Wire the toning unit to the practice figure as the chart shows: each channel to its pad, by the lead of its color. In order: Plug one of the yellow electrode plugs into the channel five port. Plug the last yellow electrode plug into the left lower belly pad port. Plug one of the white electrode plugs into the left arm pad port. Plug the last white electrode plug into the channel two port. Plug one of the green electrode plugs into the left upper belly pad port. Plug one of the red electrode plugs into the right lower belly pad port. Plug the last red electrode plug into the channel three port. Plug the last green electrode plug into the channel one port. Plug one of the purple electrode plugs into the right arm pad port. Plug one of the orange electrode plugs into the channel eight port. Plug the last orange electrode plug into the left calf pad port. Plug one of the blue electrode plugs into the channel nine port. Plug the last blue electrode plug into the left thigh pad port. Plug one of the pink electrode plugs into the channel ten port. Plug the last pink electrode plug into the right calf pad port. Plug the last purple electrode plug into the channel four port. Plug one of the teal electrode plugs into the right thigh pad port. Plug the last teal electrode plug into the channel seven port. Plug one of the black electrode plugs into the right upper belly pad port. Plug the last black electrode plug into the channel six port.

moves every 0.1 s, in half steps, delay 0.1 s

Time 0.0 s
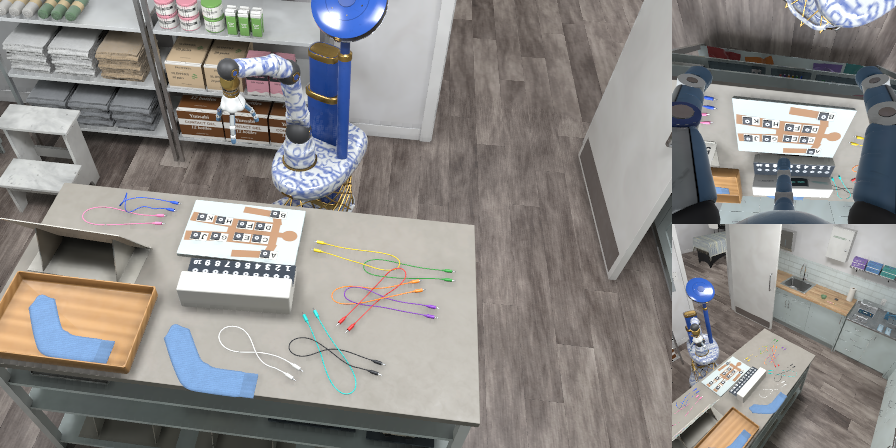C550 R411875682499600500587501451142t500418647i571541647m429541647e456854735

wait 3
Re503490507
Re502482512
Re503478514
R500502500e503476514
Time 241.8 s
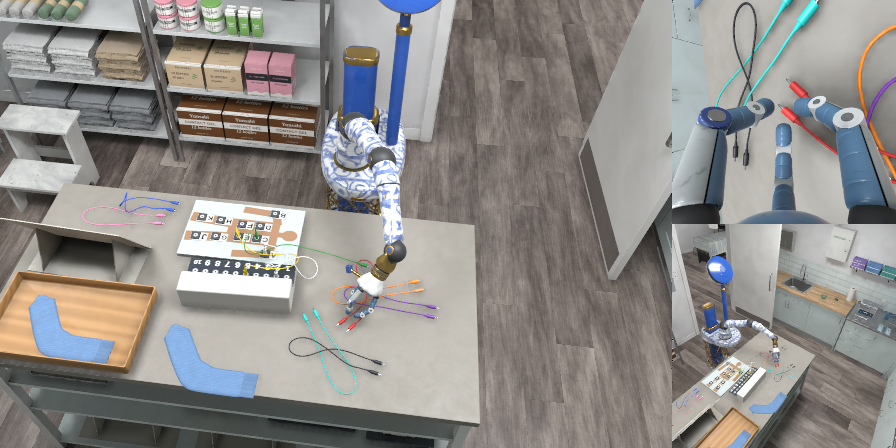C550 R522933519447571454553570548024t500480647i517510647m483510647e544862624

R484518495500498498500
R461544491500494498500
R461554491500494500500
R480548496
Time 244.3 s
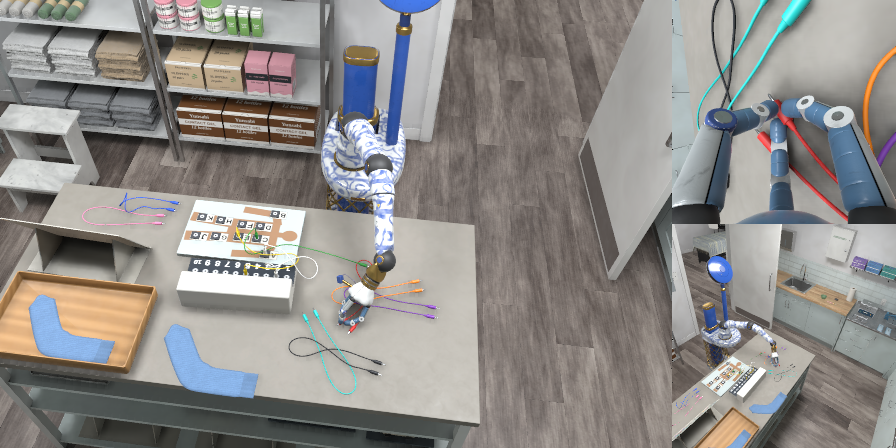C550 R516946517449571451551571549010t500485646i512499644m488500643e542868621

R496500498
R498490500
R498482500i494501498m506501498
R498482500i492498497m508498497
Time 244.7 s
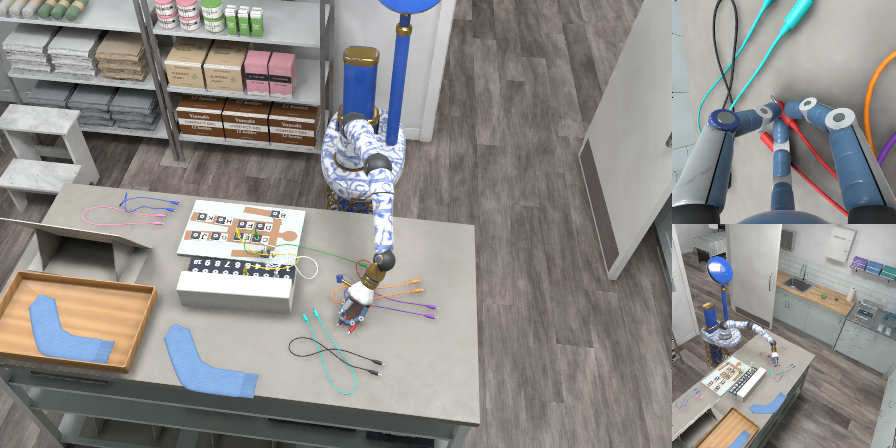C550 R516944517449571452552570549007t500490645i511503645m488504645e541866621

Rt500503499i492499497m508499497
R500498500t500503498i491498496m509498496
Rt500504498i490498495m510498495
Ri488497494m511497494
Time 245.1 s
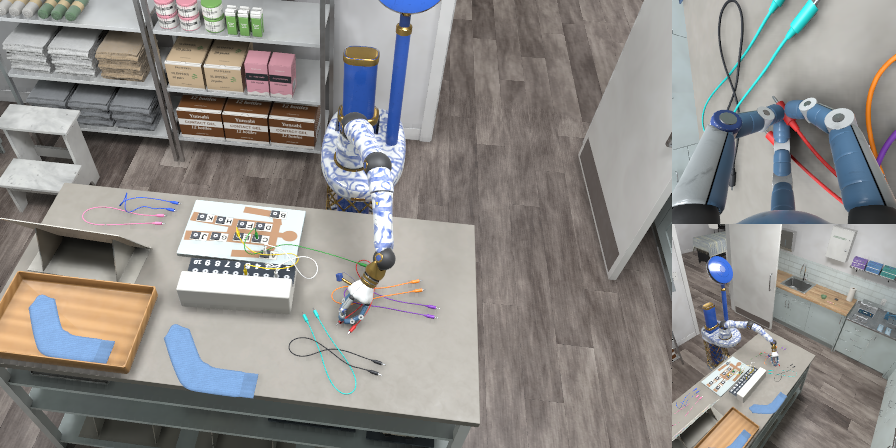C550 R516943517449571452552570549005t500492643i511503645m489504645e541866622

R502504502i487496493m512496494
R502510502502500500500t500503498i486496492m513496493
R500510502t500504498i485495492m514495493
Rt500505497i485495491m515495492
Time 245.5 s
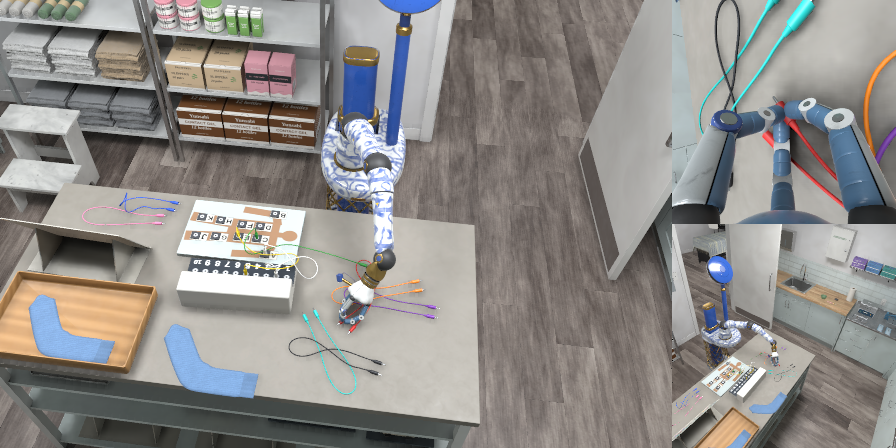C550 R516944518449572453552569550003t500493643i511503645m489503644e541867621

Ri484495490m516495491
Rt500505497i483495490m517494490
Rt500506497i484495491
R500498500500500498500t500507496i483494490m517494490
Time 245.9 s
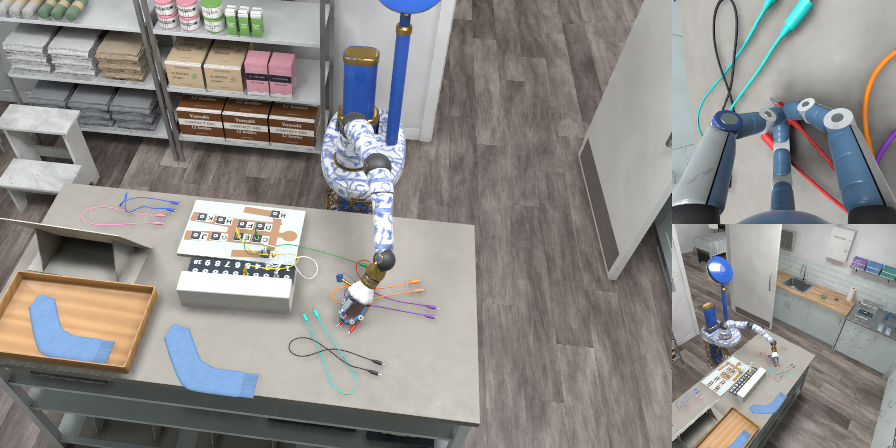C550 R516944518449572453552569550001t500495642i510502644m490502644e541867621

R493478507499506488500t500508496i482493489m518493489
R481448514496514476500t500508495i481493487m519493488
R471426516491522463500t500508495i480492487m519492487
R469418515488528453500t500509494i479492486m520492486
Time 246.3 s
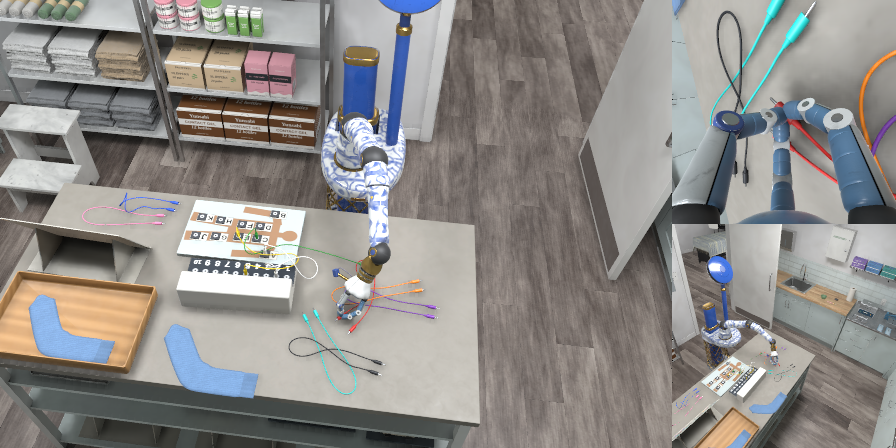C550 R513937520455577454564563544001t500495642i510502644m490502644e538860623

R467418515488532447500t500510494i478491485m521491485
R465420515487532445500t500510493i477491484m522491484
R459426517487532445500t500511493i476491483m523490483
R452432522489532445500t500512492i475490482m524490482
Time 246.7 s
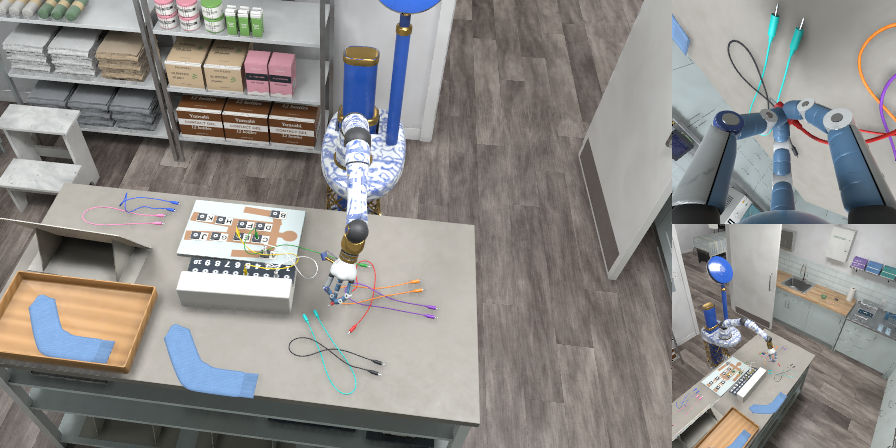C550 R505918524480586453594531516000t500496641i510501644m490502644e519841631

R442444529491534445500i475490481m524489482
R435458533492536447500t500513491i474489480m525489480
R429472536494538448500i473489479m526488480
R427484538496540448500
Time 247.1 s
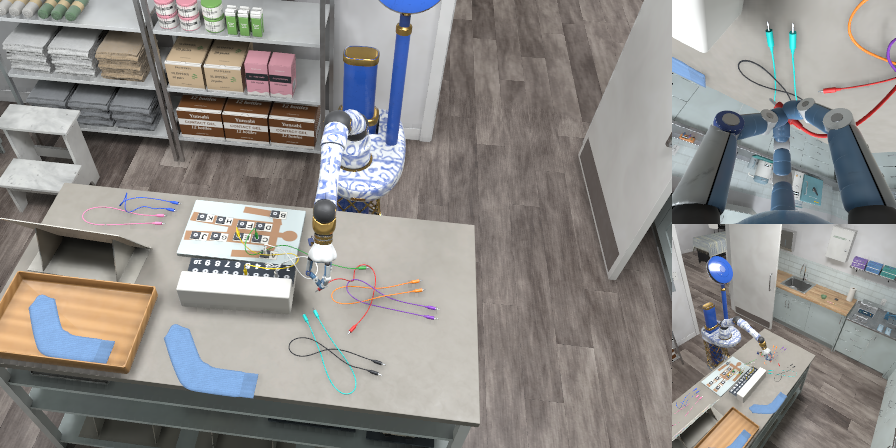C550 R492909531501586449599492488000t500496641i510501644m491503644e502834640

R423494540496540448500
R421498543496542448500e435494537
R421500543496542450500
R419500545496542452500
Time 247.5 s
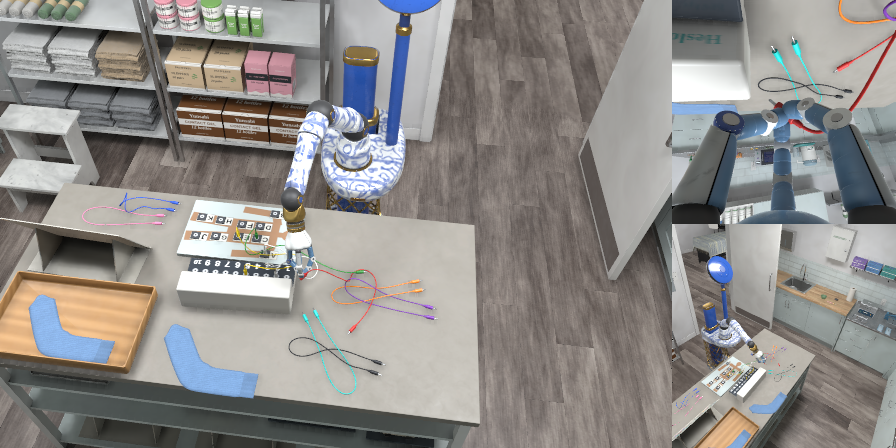C550 R476908540516581443580456460000t500496641i510501644m491503644e489832649

R416500547496542452500
R412502547494544452500
R412516549494544454500
R414534549496544454500
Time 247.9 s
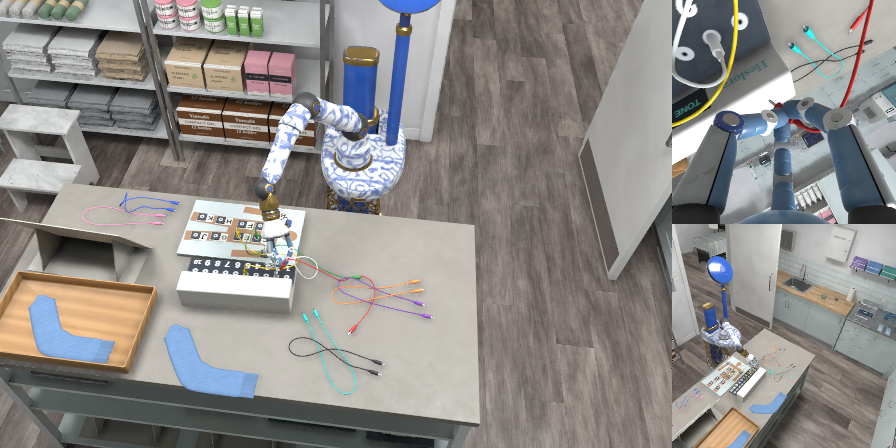C550 R457909551522571433543431441000t500497641i510500644m491503644e475833660

R433554540497532464500i473490480
R458570526498518480500
R481566512499508492500
R494552504t500513492i472490480
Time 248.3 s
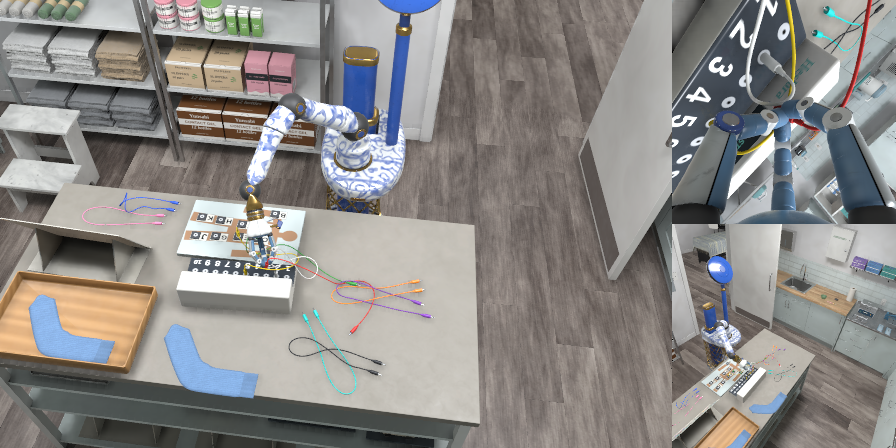C550 R447923556523566428519425437000t500497641i510500644m491503644e464840664

R500532502m526487480
R500514500502500500500
R500502500t500513491i472490479
Rt500514491
